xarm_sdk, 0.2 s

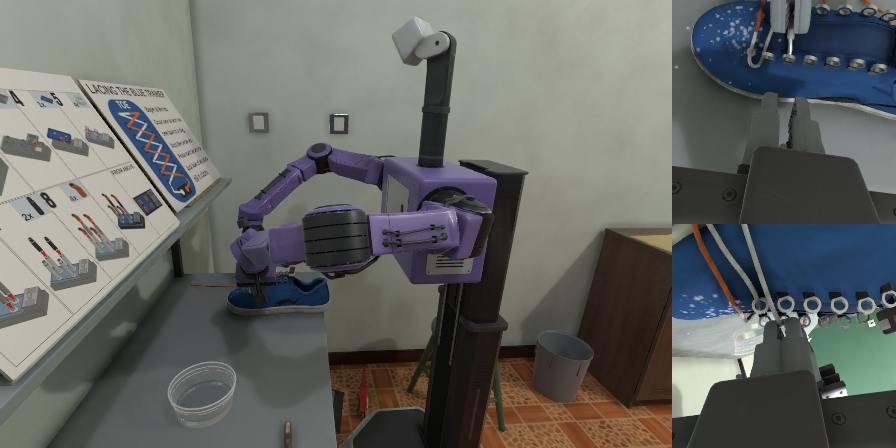R 491 -85 100, -17 76 -63, -98 -8 17, 4. L 483 -7 92, 1 -58 -81, -100 -1 0, 12. Base. Camera 379 862 567, -11 -94 -31, -99 10 2
right.set_servo_cartesian([491.4, -85.1, 100.4, 164.8, 49.2, -96.7])
right.set_gripper_position(40)
left.set_servo_cartesian([483.2, -7.2, 92.3, 179.8, -35.7, -89.1])
left.set_gripper_position(112)
base.move(0.0, 0.0, 0.0)

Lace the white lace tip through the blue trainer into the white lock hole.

right.set_servo_cartesian([490.7, -77.6, 98.8, 164.8, 49.2, -96.7])
right.set_gripper_position(0)
left.set_servo_cartesian([481.5, -16.8, 88.0, 179.8, -26.2, -86.5])
